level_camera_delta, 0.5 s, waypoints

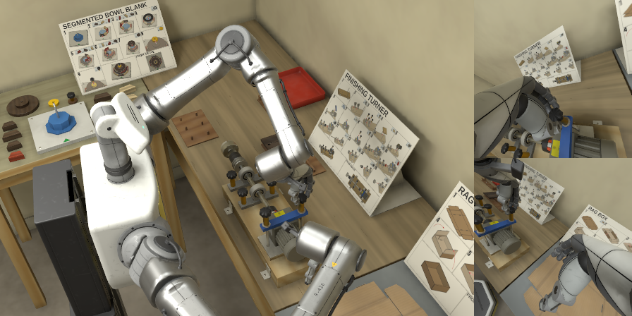R 103 1245 969, -24 97 6, 75 14 65, 89, tips 10 -2 134, 25 104 136, 6 104 135, -12 104 131. L 72 1278 1250, 0 100 0, -56 0 -83, 23, tips 15 -30 133, 26 -69 135, 7 -68 135, -11 -46 60. Base. Camera 1492, -6 66 74, 100 9 0

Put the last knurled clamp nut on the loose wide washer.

R501500500500500500499t500499500m500501499r500500500 L501500498500620500485t497483495i498512496m500508497r500500500 B500500500
